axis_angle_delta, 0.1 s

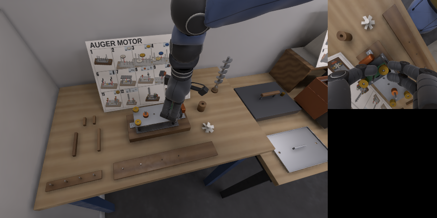R 813 -165 124, 0 -1 -100, -63 78 -1, 22, tips 0 -23 159, 15 21 160, -15 22 160. Base. Camera 530 34 588, 53 -28 -80, -42 -91 4

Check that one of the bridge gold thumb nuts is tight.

position: 0.0 0.0 0.0; gripper: 2.0; thumb: 0.0 0.3 0.0; index: 0.0 -0.2 0.1; middle: 0.0 -0.3 0.1
base: 0.0 0.0 0.0
